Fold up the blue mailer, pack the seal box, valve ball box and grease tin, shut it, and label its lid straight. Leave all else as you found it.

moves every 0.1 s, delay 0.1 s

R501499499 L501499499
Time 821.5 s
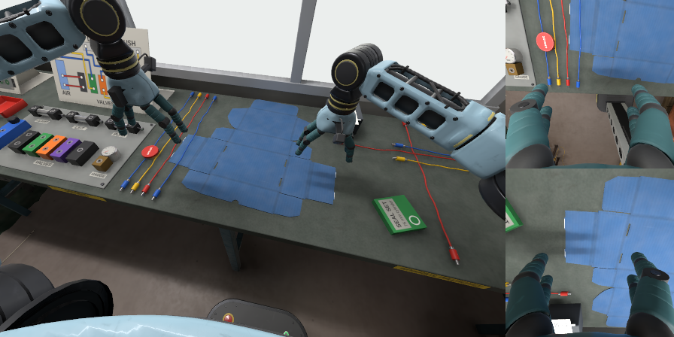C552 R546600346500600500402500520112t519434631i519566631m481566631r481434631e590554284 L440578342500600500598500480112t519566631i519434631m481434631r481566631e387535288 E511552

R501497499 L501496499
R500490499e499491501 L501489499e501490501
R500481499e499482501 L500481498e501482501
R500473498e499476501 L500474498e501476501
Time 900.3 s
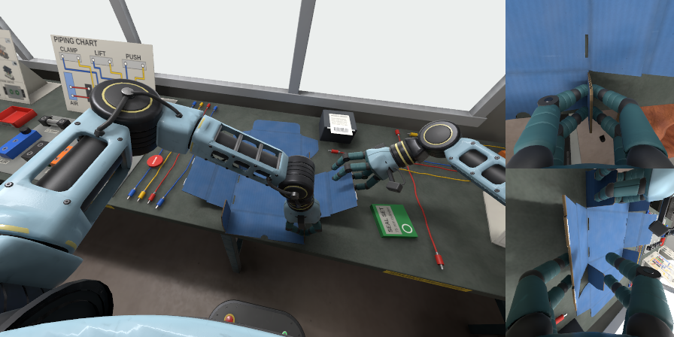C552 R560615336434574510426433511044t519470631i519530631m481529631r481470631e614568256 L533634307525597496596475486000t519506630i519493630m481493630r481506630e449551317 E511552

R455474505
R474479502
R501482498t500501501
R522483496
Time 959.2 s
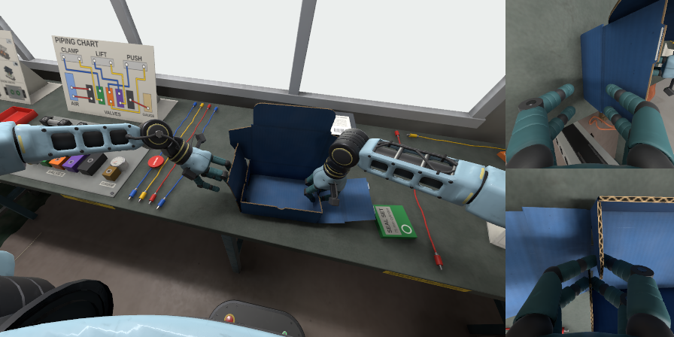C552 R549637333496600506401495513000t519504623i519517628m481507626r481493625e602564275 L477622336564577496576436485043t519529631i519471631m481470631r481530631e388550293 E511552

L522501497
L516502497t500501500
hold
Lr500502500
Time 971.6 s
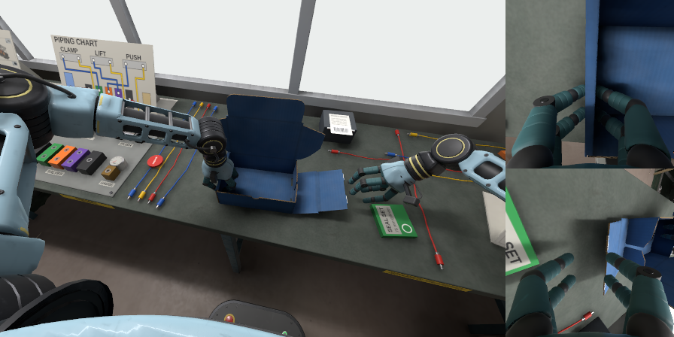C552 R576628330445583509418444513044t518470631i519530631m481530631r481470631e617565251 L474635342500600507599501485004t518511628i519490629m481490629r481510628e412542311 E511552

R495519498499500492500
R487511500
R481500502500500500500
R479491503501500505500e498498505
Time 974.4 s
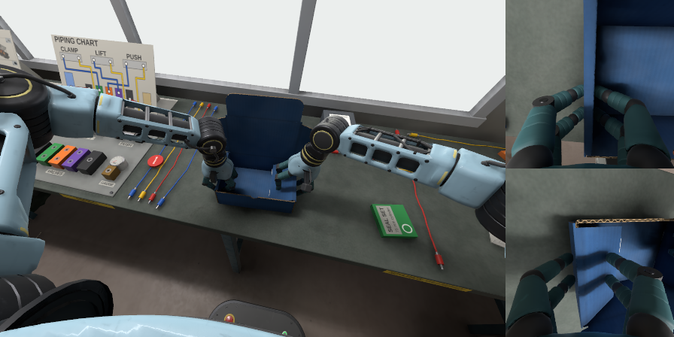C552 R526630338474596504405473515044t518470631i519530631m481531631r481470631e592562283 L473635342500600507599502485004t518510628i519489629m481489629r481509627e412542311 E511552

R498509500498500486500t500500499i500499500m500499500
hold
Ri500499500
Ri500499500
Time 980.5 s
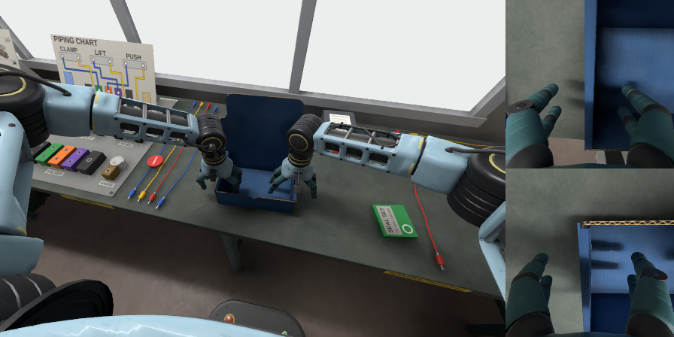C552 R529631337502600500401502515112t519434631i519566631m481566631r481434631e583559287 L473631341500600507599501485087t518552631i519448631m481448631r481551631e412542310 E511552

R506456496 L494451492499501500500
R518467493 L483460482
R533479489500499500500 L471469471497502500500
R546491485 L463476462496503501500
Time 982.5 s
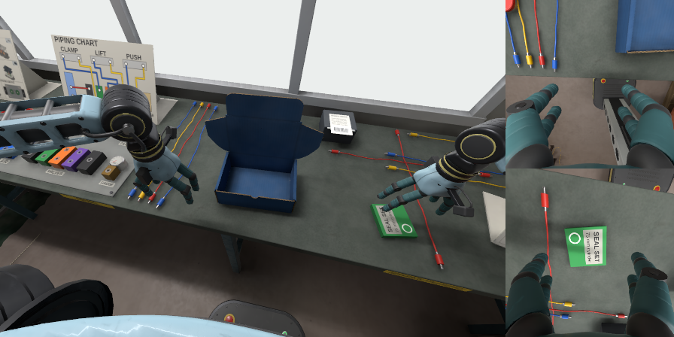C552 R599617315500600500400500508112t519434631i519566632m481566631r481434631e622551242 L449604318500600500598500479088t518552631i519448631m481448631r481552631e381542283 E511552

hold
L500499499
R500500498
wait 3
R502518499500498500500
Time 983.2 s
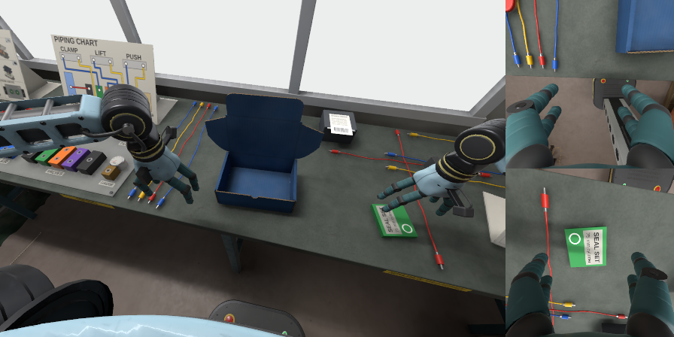C552 R599617314500600500400500508112t519434631i519566632m481566631r481434631e622551242 L449604318500600500598500479088t518552631i519448631m481448631r481552631e381542283 E511552

R504537499500496500500e499506505
R504549498500496500500e498508507
R503548499
R501540498
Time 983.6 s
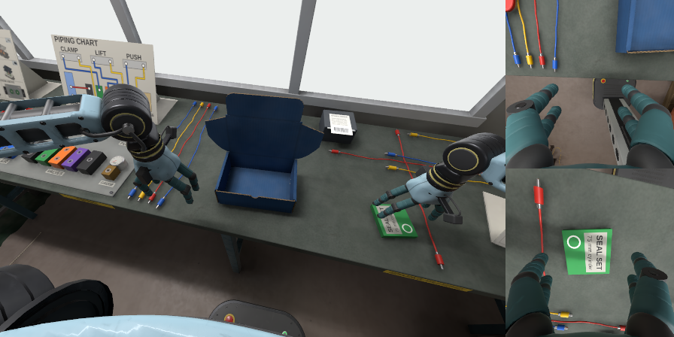C552 R600625314500600500400500505112t519434631i519566632m481566631r481434631e622553243 L449604318500600500598500479088t518552631i519448631m481448631r481552631e381542283 E511552

R500531499
R500518499
hold
R500501499
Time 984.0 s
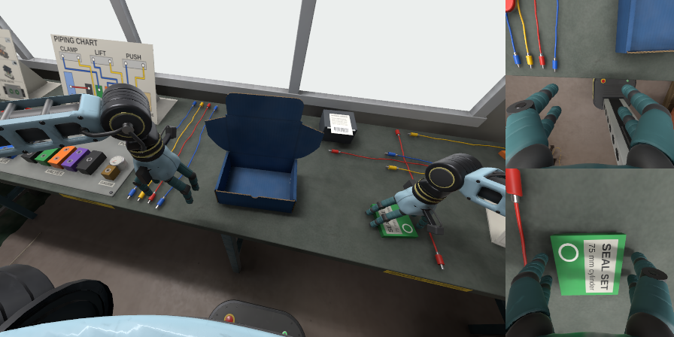C552 R601640314500600500400500504112t519434631i519566632m481566631r481434631e621556246 L449604318500600500598500479088t518552631i519448631m481448631r481552631e381542283 E511552

hold
hold
Rt500505500i500495500m500495500r500505500
hold
Rt500505500r500505500
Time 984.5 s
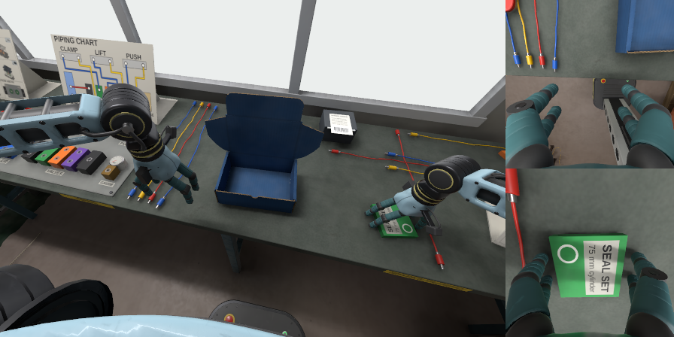C552 R601640314500600500400500504112t519434631i519566632m481566631r481434631e621556246 L449604318500600500598500479088t518552631i519448631m481448631r481552631e381542283 E511552

Rt500505500i500497499m500496499r500505500
Rt500505500i500497499m500496499r500505500
Rt500505500i500496500m500496500r500505500
Rt500504500i500495500m500495500r500505500
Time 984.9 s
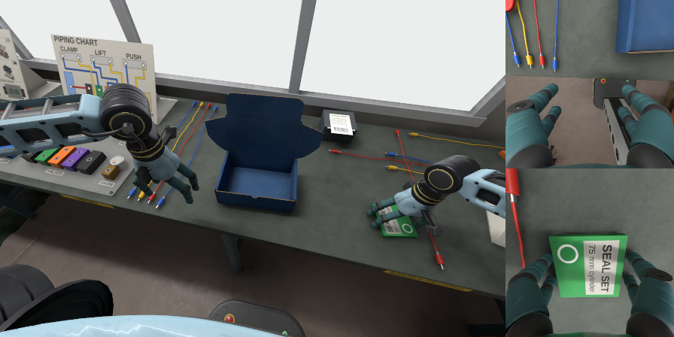C552 R601640314500600500400500504101t519443631i519559631m481559631r481442631e621556246 L449604318500600500598500479088t518552631i519448631m481448631r481552631e381542283 E511552

Rt500505500i500495500m500495500r500505500
Rt500505500i500495500m500495500r500504500
Rt500499500i500501500m500501500r500501500
Rt500505501i500490502m500490502r500509501
Rt500512501i500480502m500480502r500519501
Rt500518501i500472501m500472501r500526501
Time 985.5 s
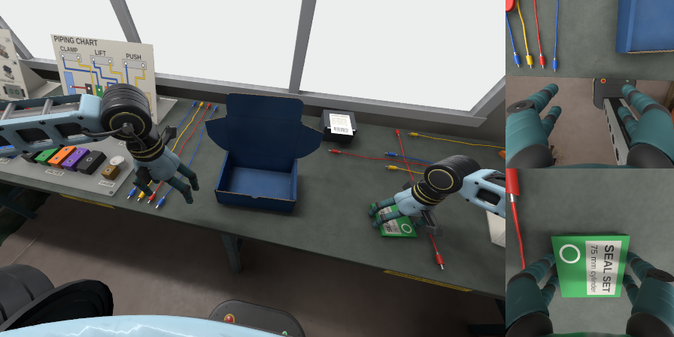C552 R601640314500600500400500504093t519447631i519555631m481555631r481447631e621556246 L449604318500600500598500479088t518552631i519448631m481448631r481552631e381542283 E511552

hold
R500492499r500525500
R500480499
R500465499
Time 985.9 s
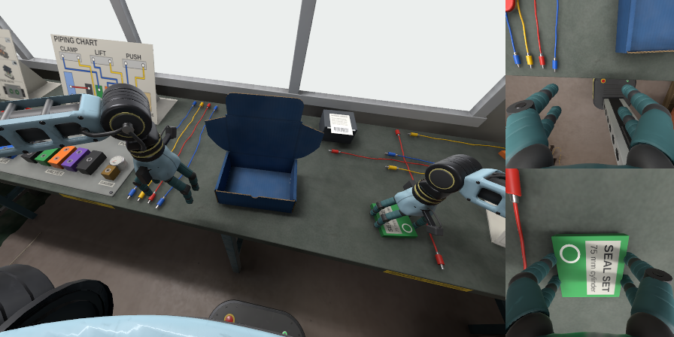C552 R601639314500600500400500504088t519449631i519553632m481553632r481449632e621556245 L449604318500600500598500479088t518552631i519448631m481448631r481552631e381542283 E511552

R500453499
R499447499
R499445499
R499455499
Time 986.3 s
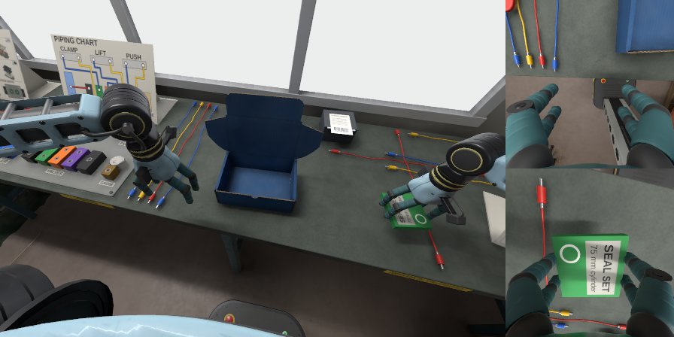C552 R601622314500600501400500504088t519449631i519553632m481553632r481449632e622553242 L449604318500600500598500479088t518552631i519448631m481448631r481552631e381542283 E511552

R500473499
hold
hold
hold
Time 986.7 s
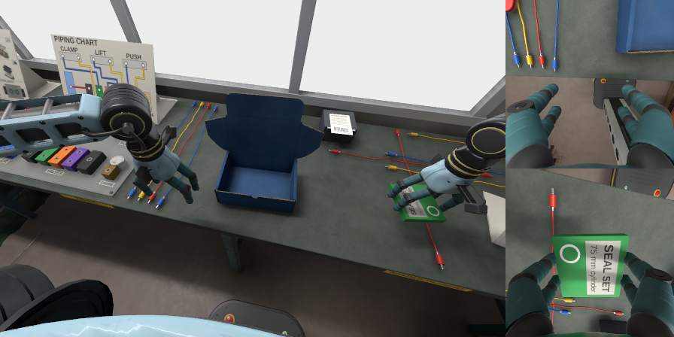C552 R601613314500600501400500504088t519449631i519553632m481553632r481449632e623550241 L449604318500600500598500479088t518552631i519448631m481448631r481552631e381542283 E511552

R478499505e495495516
R456499511500501500500
R441499515
R438500516500502500500
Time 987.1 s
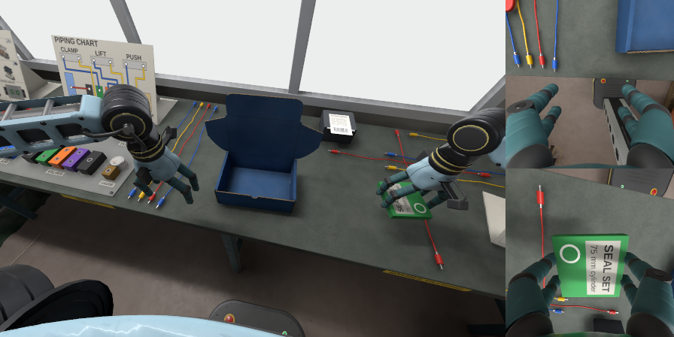C552 R591613317500600500400500505088t519449631i519553632m481553632r481449632e621550245 L449604318500600500598500479088t518552631i519448631m481448631r481552631e381542283 E511552

R439499515500502500500
R439499515e477498542
R439499515500502501500e474498541
R439500515e470498541
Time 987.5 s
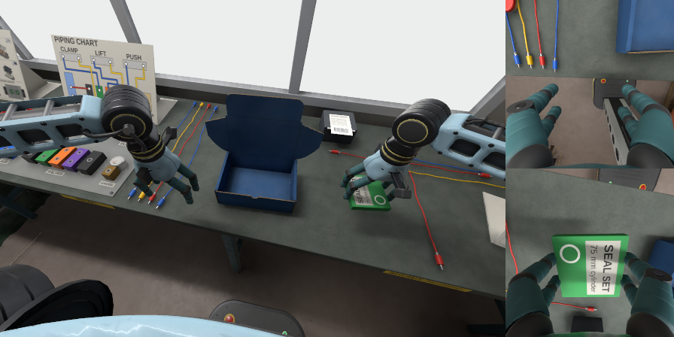C552 R569614323501600500400501507088t519449631i519553632m481553632r481449632e615549260 L449605318500600500598500479088t518552631i519448631m481448631r481552631e381542283 E511552

R439500515501502501500e467500539
R440499515501502501500e464500537
R440499515501502501500e459499536
R440499515501502501500
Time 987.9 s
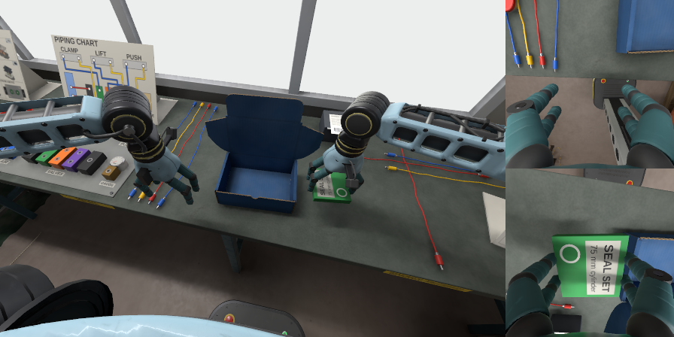C552 R547614329501600499400501510088t519449631i519553632m481553632r481449632e603549275 L449605318500600500598500479088t518552631i519448631m481448631r481552631e381542283 E511552

R439499515
R439499516501502500500
R440499516
R440500515501502501500
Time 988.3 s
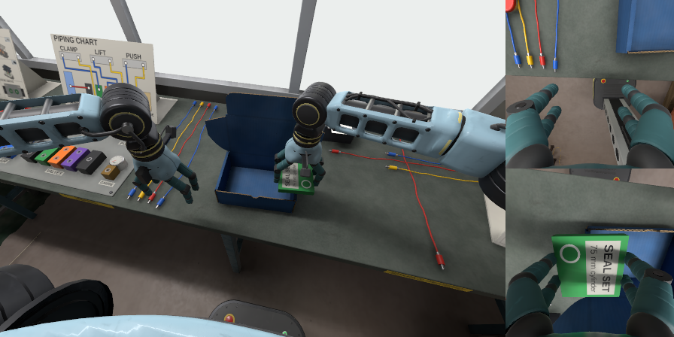C552 R525613335501600499401501512088t519449631i519553632m481553632r481449632e586548286 L449604318500600500598500479088t518552631i519448631m481448631r481552631e381542282 E511552

R443502514501502501500e444503515
R449507513
R464521510
R481537506
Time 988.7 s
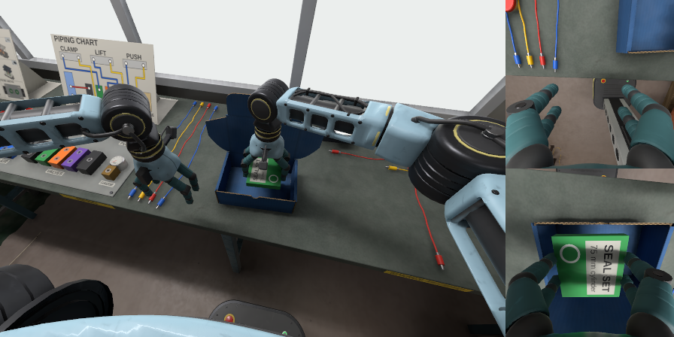C552 R505615340501600499401501514088t519449631i519553632m481553632r481449632e566551293 L449604318500600500598500479088t518552631i519448631m481448631r481552631e382542282 E511552

R494549503
R500552502
R501546501
R501535500
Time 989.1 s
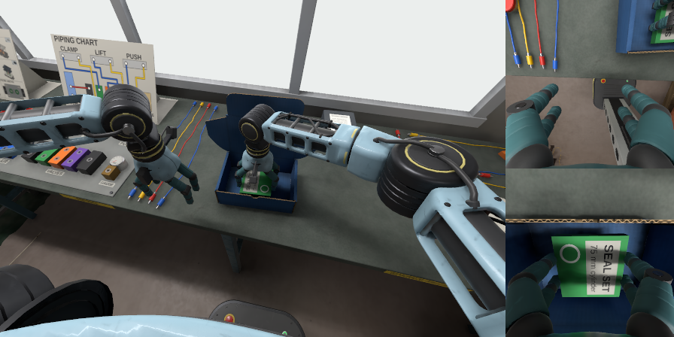C552 R501632342501600499401501514088t519449631i519553632m481553632r481449632e558559293 L449604318500600500598500479088t518552631i519448631m481448631r481552631e382542282 E511552

R502521500
hold
hold
R502499499501501500500
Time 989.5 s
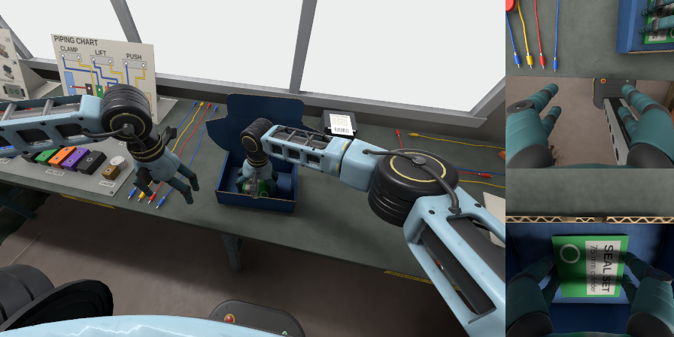C552 R502640342501600500401501514088t519449631i519553632m481553632r481449632e556565292 L449604318500600500598500479088t518552631i519448631m481448631r481552631e382542282 E511552

hold
hold
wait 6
E493500
E473499
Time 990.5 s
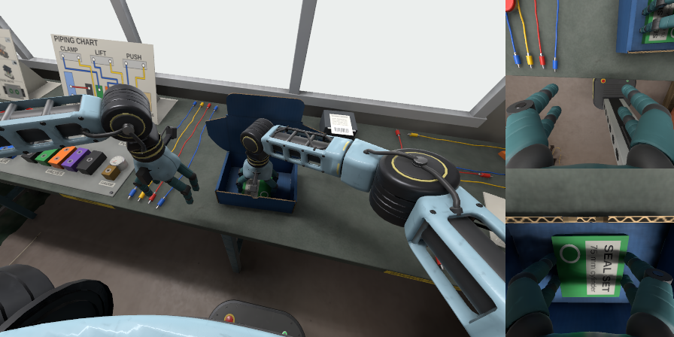C552 R502639342501600500401501515088t519449631i519553632m481553632r481449632e556565292 L449604318500600500598500479088t518552631i519448631m481448631r481552631e382542282 E511552

E444499
E411498
E382498
R502499499 E361497
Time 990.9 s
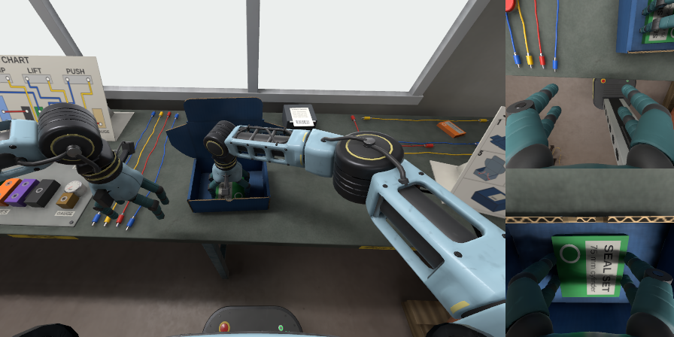C551 R473640340501600500401501489088t519449631i519553632m481553632r481449632e539565305 L429604302500600500600500505088t518552631i519448631m481448631r481552631e373542251 E496551

E351497
E351497
E363497
E384497
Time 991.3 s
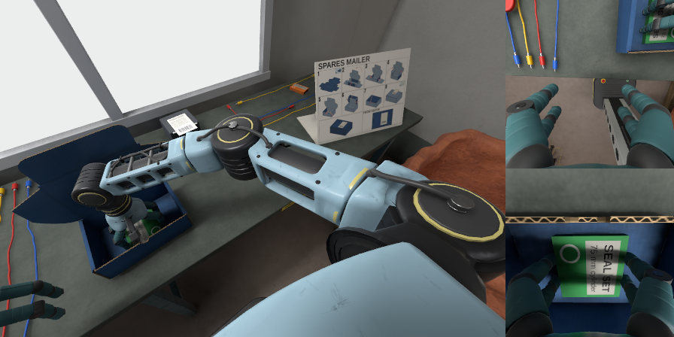C551 R414640304500600501427501432088t519449631i519553632m481553632r481449632e488565316 L401605248500600500577500564088t518552631i519448631m481448631r481552631e386543173 E460551

E414498
E449499
hold
hold
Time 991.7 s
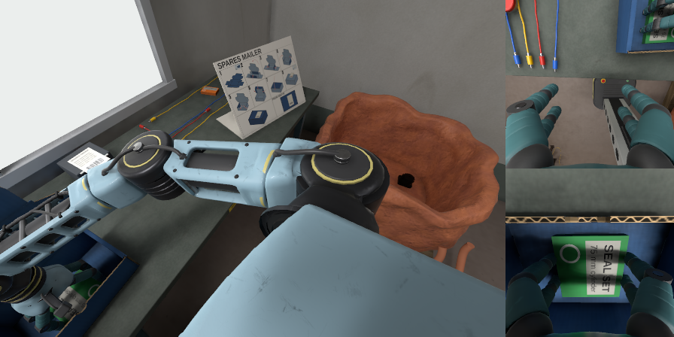C550 R394640270500600501456501410088t519449631i519553632m481553632r481449632e459565307 L401605212500600500549500587088t518552631i519448631m481448631r481552631e415543137 E439550

hold
hold
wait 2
Rt500512501i500481501m500481501r500518501 L500489501501500502500
R502496500t500504501i500494501m500494501r500506501 L498479501502500504500
